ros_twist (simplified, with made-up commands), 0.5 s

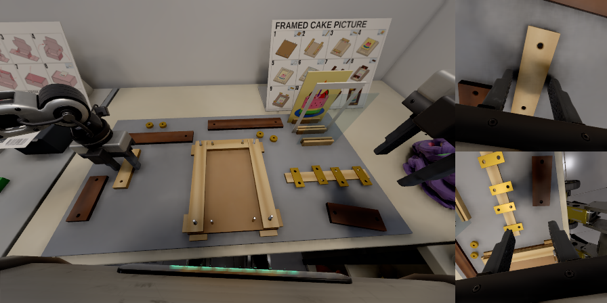R 254 -263 203, 1 0 -100, -100 -9 -1, 48. L 338 308 27, 0 0 -100, 9 -100 0, 50. Base. Head 2 53. Camera 114 3 407, 60 2 -80, 4 -100 0

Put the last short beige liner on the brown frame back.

right_twist: {linear: {x: 0.000, y: 0.000, z: 0.000}, angular: {x: 0.00, y: 0.00, z: 0.00}}
right_gripper: {position: 0.048}
left_twist: {linear: {x: 0.001, y: 0.000, z: -0.007}, angular: {x: 0.00, y: 0.00, z: 0.00}}
left_gripper: {position: 0.010}
cmd_vel: {linear: {x: 0.000, y: 0.000}, angular: {z: 0.000}}
head: {pan: 0.00, tilt: 0.00}
